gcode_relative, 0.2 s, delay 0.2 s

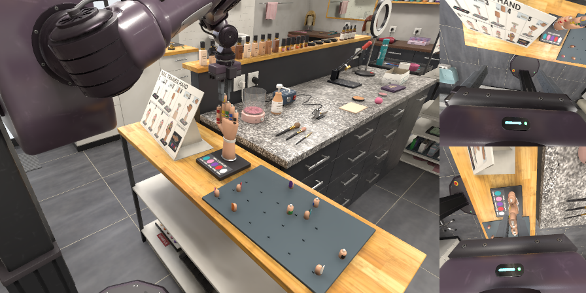R 579 8 1111, 0 0 -100, 99 -14 0, 16. L 442 247 1278, 0 0 -100, 0 -100 0, 110. Base. Camera -81 -623 1437, 61 61 -51, 71 -71 1

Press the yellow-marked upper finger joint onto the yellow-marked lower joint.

T1 G91 G1 X-0.2 Y0.0 Z-5.1 A0.0 B0.0 C0.0 S0.1
